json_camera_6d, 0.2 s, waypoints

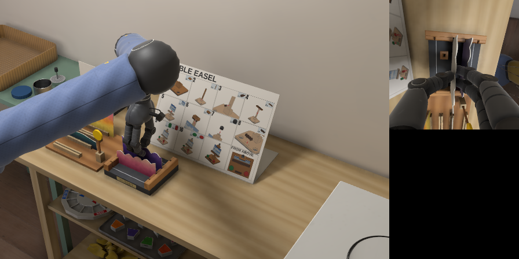R -174 60 1909, -5 85 52, -56 40 -73, 0, tips 0 -11 176, 15 9 178, -15 9 178. Base. Camera 1269, 0 -81 -59
{"arm": {"position": [-0.174, 0.060, 1.909], "rotation": [0.830, 0.325, -0.454, -0.556, 0.405, -0.726], "gripper": 0.000, "thumb": [0.000, -0.011, 0.176], "index": [0.015, 0.009, 0.178], "middle": [-0.015, 0.009, 0.178]}, "base": [0.000, 0.000, 0.000]}

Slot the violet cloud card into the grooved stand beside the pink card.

{"arm": {"position": [-0.175, 0.062, 1.911], "rotation": [0.829, 0.326, -0.454, -0.556, 0.406, -0.725], "gripper": 0.000, "thumb": [0.000, -0.006, 0.173], "index": [0.015, 0.004, 0.176], "middle": [-0.015, 0.003, 0.175]}, "base": [0.000, 0.000, 0.000]}
